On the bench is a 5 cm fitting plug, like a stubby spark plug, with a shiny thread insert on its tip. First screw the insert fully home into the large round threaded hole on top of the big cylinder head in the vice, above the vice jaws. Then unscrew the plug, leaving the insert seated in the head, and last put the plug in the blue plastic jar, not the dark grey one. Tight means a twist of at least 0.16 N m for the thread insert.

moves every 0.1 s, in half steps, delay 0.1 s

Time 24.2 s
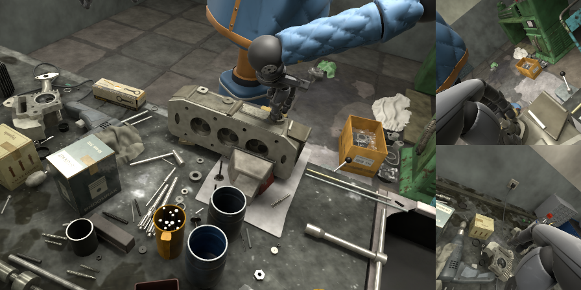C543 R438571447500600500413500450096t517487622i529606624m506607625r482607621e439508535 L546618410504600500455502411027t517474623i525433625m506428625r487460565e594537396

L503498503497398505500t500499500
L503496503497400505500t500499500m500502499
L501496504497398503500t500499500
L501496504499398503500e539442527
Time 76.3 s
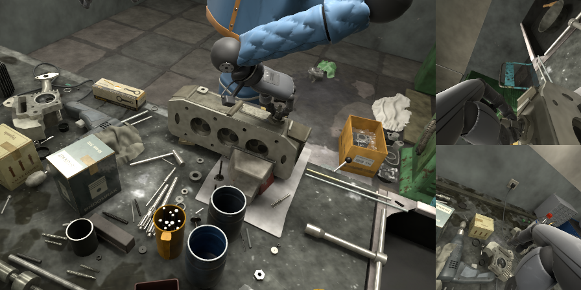C543 R437571447500600500413500450096t517487622i529606623m506607625r482607621e439508535 L546617411528589536405520524001t518465623i525440626m506455564r486457557e572538391

L496496508500562500500
L497496505500538500500
L497496503501520502500
hold
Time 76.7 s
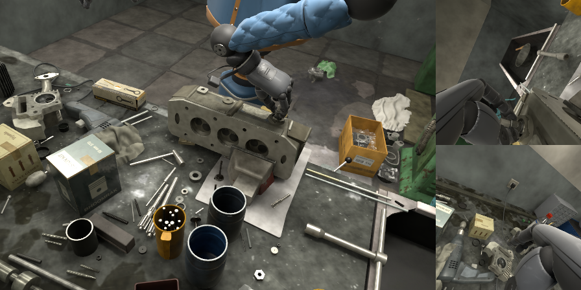C543 R438571447500600500413500450096t517487622i529606623m506607625r482607621e439508535 L546617411540589522422520559000t517464623i525440626m506455564r486457557e565537391

hold
L501496502500500500500
hold
hold
hold
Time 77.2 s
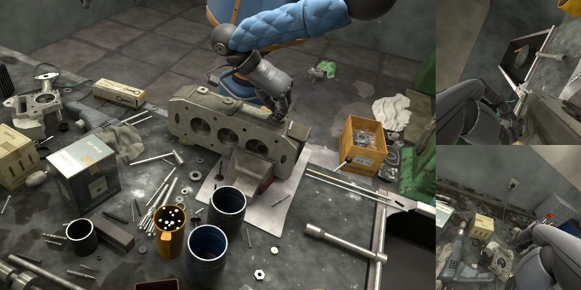C543 R437571447500600500413500450096t517487622i529606623m506607625r482607621e439508535 L546617411540589522422520559000t517464623i525440626m506455564r486457557e565537391

L501498502500500500500
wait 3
L501496504t504468485i497537478
L499496504t502484494i499519492
Lt500501500i500500501
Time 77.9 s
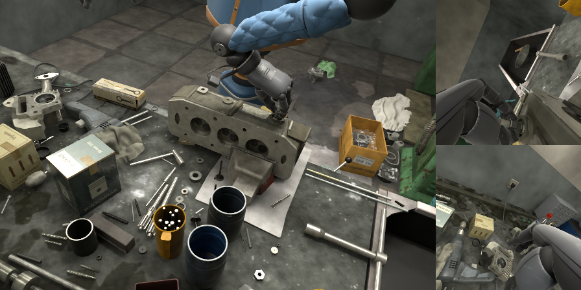C543 R437571447500600500413500450096t517487622i529606623m506607625r482607621e439508535 L546617411540589522422521559000t517464623i525440626m506455564r486457557e565537391

L499494503499498503500i500499500
L499494503499492503500t500502500i500499500
L501496502500482500500t500502500i500499499
L501498502500468500500t500503500i500498499
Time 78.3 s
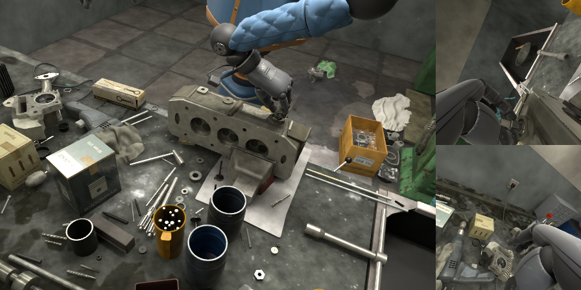C543 R438571447500600500413500450096t517487622i529606623m506607625r482607621e439508535 L546617411538589524419520555004t517466623i525436626m506455564r486457557e566537391

L502498499500438500500t500505500i500497499m500501504r500501504
L506498498500410500500m500500506r500501505
L506496498500400500500i500500499m500500506r500500506
L506496498500398500500m500500506r500501506
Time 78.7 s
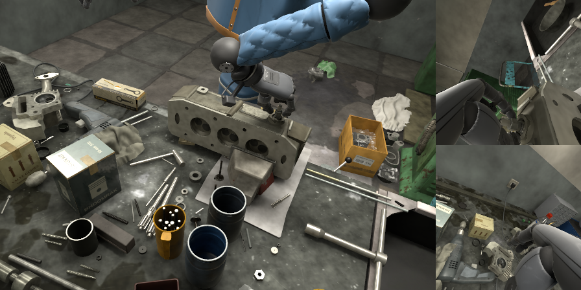C543 R437571447500600500413500450096t517487622i529606623m506607625r482607621e439508535 L546617411521589540402520505010t517471623i525434625m506456568r487458560e572537391

L506496500500398500500i500502500m500500505
L507496502500398500500m500501504r500501504
L507498502501396502500
L508498504501396502500m500500501
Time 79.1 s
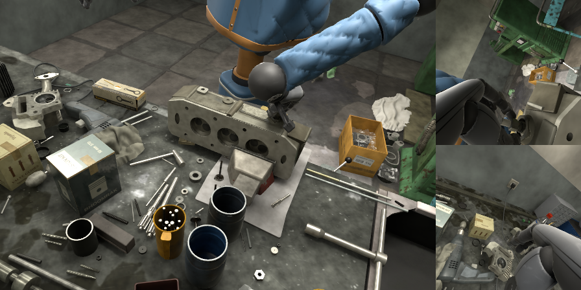C543 R437571447500600500413500450096t517487622i529606623m506607625r482607621e439508535 L545617410486589543428521433009t517472623i525435625m506456574r487459566e587534393

L508496506500398500500
L506496506498398501500
Re501500497 L507496508499398503500e589466552
L506496511501398502500e588470561
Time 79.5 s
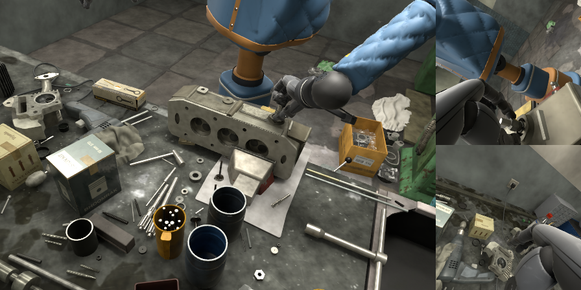C543 R438571447500600500413500450096t517487622i529606623m506607625r482607621e439508535 L546617410460590519498520402009t517472623i525436625m506456574r487459567e607527401

L502496512501398502500e584474569
L504498511501398502500
L502496512499398503500
L501498515498402501500
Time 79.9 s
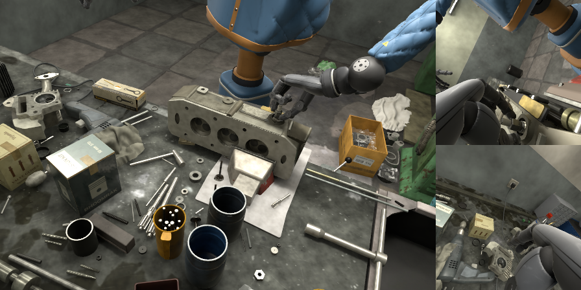C543 R437571447500600500413500450096t517487622i529606623m506607625r482607621e439508535 L546617409458589484569520431009t517472623i525435625m506456575r487459567e625522416

L499498515500430500500
L497496511501462502500
L497496505499484503500
hold
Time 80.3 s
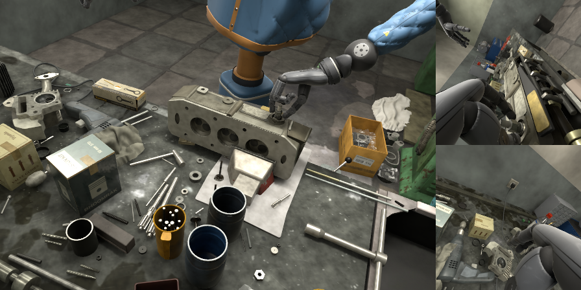C543 R437571447500600500413500450096t517487622i529606623m506607625r482607621e439508535 L547617410470590467593520469009t517472623i525436625m506456575r487459567e637526431

hold
L500496506500502500500
hold
hold
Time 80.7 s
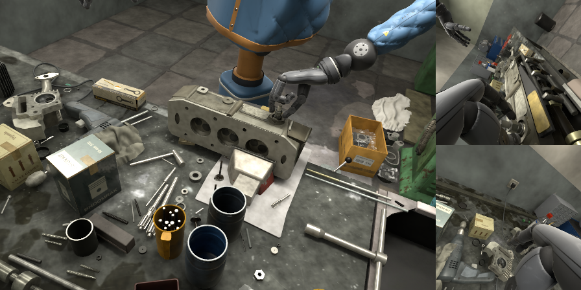C543 R438571447500600500413500450096t517487622i529606624m506607625r482607621e439508535 L547617410469589467593520469009t517472623i525436625m506456575r487459567e637527432

L501498502t500499501i500504500
Lt500497501i499506500
L501498502t500496501
L501498502t500494500i499506500
Lt500494499i500501499
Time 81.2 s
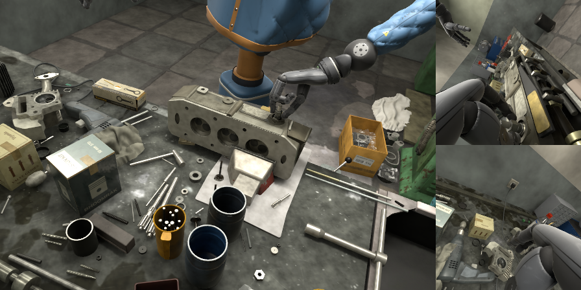C543 R437571447500600500413500450096t517487622i529606623m506607625r482607621e439508535 L547617410469589467593521469005t517470624i525439626m506456575r487459567e637527432

Lt501492498i499509497
Lt503478492i498523490m500500498r500500497
Lt504468485i497534481m500500497
L501498502500504500500t504475490i498527487
L501496502500510500500t503482494i498521491m500500497r500500497
